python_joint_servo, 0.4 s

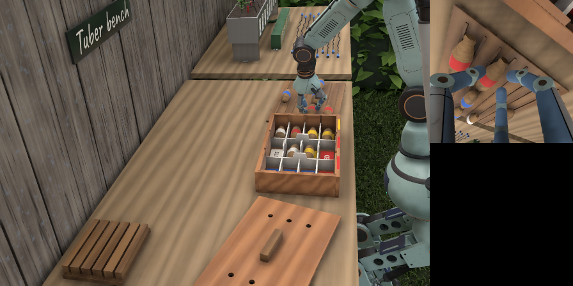R joints 8 2 126 -20 40 -4, 341 -108 58, 1 -24 -97, 98 19 -3, 32, tips 0 -34 146, 15 9 147, -18 10 146. Torso joints 156. Base. Camera -30 1434 846, 38 -77 -50, -91 -40 -9
arm.servo_j([0.134, 0.037, 2.194, -0.342, 0.699, -0.063])
arm.gripper.move(0.032)
arm.move_thumb(0.000, -0.034, 0.146)
arm.move_index(0.015, 0.009, 0.147)
arm.move_middle(-0.018, 0.010, 0.146)
torso.move(0.156)
base.move(0.000, 0.000, 0.000)

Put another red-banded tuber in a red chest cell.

arm.servo_j([0.129, 0.065, 2.212, -0.367, 0.648, -0.027])
arm.move_thumb(0.000, -0.035, 0.146)
